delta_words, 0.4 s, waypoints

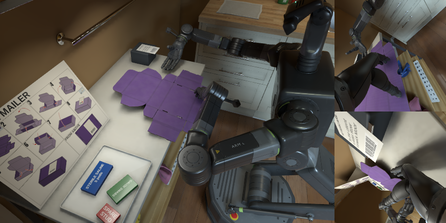R 5 629 1044, -41 -21 -89, -21 97 -13, 96, tips 15 -12 123, 21 106 124, 4 106 125, -13 107 122, -28 104 102. L 171 714 758, -28 95 12, -20 6 -98, 96, tips 15 12 123, 21 -106 124, 4 -106 125, -13 -107 122, -28 -104 102. Base. Camera 1539, 1 70 71, 100 -2 0

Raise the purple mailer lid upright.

R left 5 down 5 near 16 tipnear 2 ccw 1 tipleft 1t500500500i500500500r500500500l500500500 L right 1 down 10 tipaway 4 tipleft 9t500500500i500500500m500500500 B500500500
